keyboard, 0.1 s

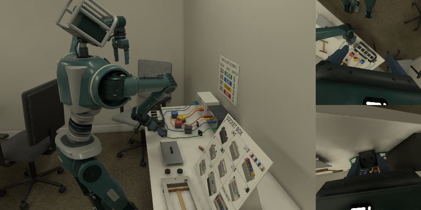R -1 704 1481, 63 71 32, -46 0 89, 44. L -212 279 1533, 0 100 0, -58 0 82, 110. Base. Camera 728, -1 34 94, 100 3 0

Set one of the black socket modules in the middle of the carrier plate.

R> a1 r11 k1 e2 j2 x10
